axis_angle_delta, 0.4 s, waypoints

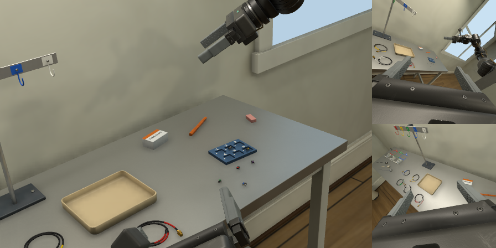R 422 -525 362, 83 2 -56, 0 -100 -3, 110. L 432 30 323, 13 -99 -7, -90 -15 40, 110. Camera 371 484 684, 10 -89 -45, -99 -7 -7

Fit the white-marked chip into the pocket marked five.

right position: 4.8 -0.3 -9.0; rotation: 0.16 0.66 -0.73 16.6
left position: 0.0 0.0 0.0
